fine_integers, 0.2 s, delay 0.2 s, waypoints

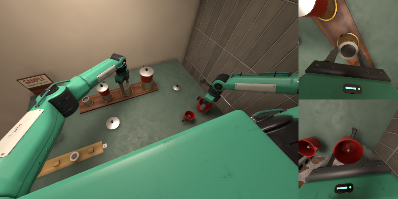R 372 -528 71, 0 1 -100, 42 -91 -1, 87. L 709 -65 95, 0 -1 -100, 76 -65 1, 64. Base. Camera 121 -29 719, 53 -20 -82, -36 -93 0
37241,-52770,7110,-30612,-6738,-35,8701,70936,-6505,9501,28455,13049,-59,6426,0,0,0

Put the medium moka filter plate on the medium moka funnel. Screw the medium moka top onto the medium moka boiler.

37238,-52713,7132,-30634,-6613,-47,7698,70774,-6458,9271,28528,12973,13,5477,-14,-20,3
